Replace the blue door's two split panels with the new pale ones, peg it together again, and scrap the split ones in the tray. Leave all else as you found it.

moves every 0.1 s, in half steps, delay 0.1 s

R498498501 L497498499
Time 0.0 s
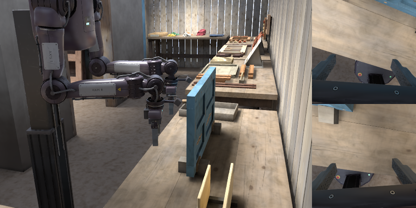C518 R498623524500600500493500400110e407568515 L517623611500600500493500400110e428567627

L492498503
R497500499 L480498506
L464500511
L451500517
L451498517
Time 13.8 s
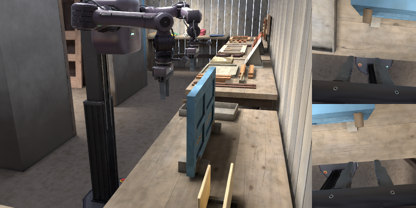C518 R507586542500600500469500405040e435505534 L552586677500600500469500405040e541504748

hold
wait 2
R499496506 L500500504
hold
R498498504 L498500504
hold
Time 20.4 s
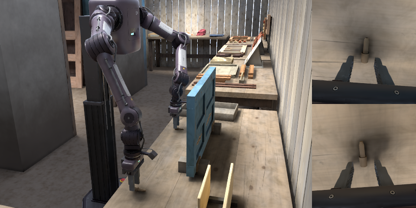C518 R475668512500600500468500405041e445532538 L527667669501600500467500406041e538548725

R526426548 L517406508500536500500e526438519
R540430567 L525402510500552500500e525432517
R549434580501500502500 L531400511500562500500e522426517
R553434587 L533398510500566500500e518422517
R551434588 L531398511503566501500
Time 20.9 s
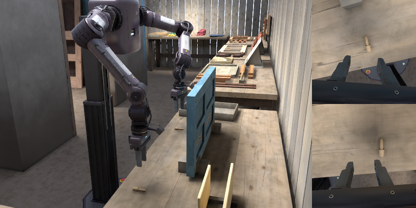C518 R484648526500600500468500405041e436520535 L533641670501600499434500425053e544531732

R551434588 L531396511503566501500
R551436588 L531396511500566500500
R552436590e542492499 L534398512500566500500e497428521
R552436590e552490500 L534398512500566500500e494428516
R554434589e559492503 L534398509500564500500
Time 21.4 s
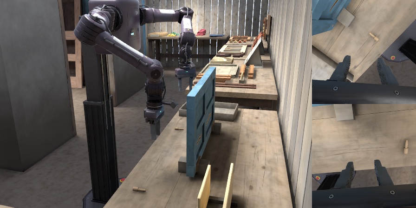C518 R497632548500600500468500405041e440517534 L541615673501600499404500473053e545510739

R551434588e566494507 L538400507500560500500
R551436588e573492510 L549406499500548500500e489436498
R551436588e581490515 L563414491500534500500e492438484
R551434588e585486522 L575422480502518499500e496442467
R552434590e589480528 L584434475502506499500e498444449
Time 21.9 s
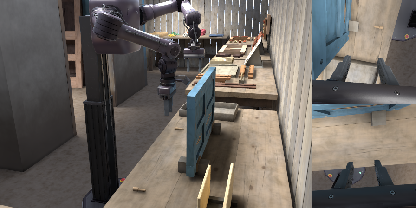C518 R512614572500600500468500405041e457514537 L553588673500600499403501526053e542492742

R553436587e593458538 L581460475500502500500e504466447
R552438581e591440546 L571486478e510492449
R550448563e572440546 L548506486
R546462542e555458541 L528512492
R543472520e539476532 L511506498
